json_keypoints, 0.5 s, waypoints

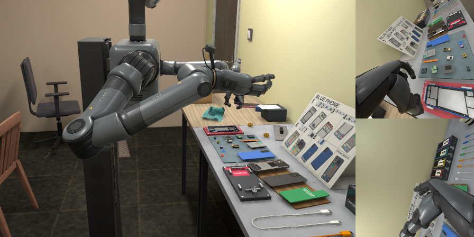R 432 -252 432, 61 77 17, 76 -51 -42, 96, tips 17 -13 122, 29 106 123, 6 107 125, -18 107 121. L 511 374 127, 0 -1 -100, -71 70 -1, 25, tips 17 -18 108, 26 -74 109, 6 -44 75, -13 -40 67. Base. Camera 160 -1278 610, 3 95 -31, 100 -3 1
{"right": {"points": [358.6, -344.3, 411.3, 388.2, -222.4, 456.3, 475.9, -281.1, 408.0], "thumb": [16.8, -12.7, 121.9], "index": [29.1, 106.0, 123.5], "middle": [5.6, 107.0, 124.6], "ring": [-18.0, 106.8, 121.1]}, "left": {"points": [511.0, 375.4, 247.3, 495.4, 390.1, 127.1, 527.2, 358.8, 127.5], "thumb": [17.5, -18.1, 107.9], "index": [26.5, -74.4, 109.2], "middle": [5.6, -44.0, 74.7], "ring": [-13.1, -40.3, 66.9]}, "base": [0.0, 0.0, 0.000]}

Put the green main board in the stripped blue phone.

{"right": {"points": [359.2, -344.0, 411.3, 388.8, -222.0, 456.2, 476.5, -280.7, 408.0]}, "left": {"points": [533.6, 257.2, 145.2, 518.3, 279.2, 25.7, 535.9, 233.9, 25.0], "thumb": [17.5, -15.5, 107.9], "index": [27.1, -77.3, 109.1], "middle": [5.6, -44.0, 74.6], "ring": [-13.1, -40.4, 67.5]}}
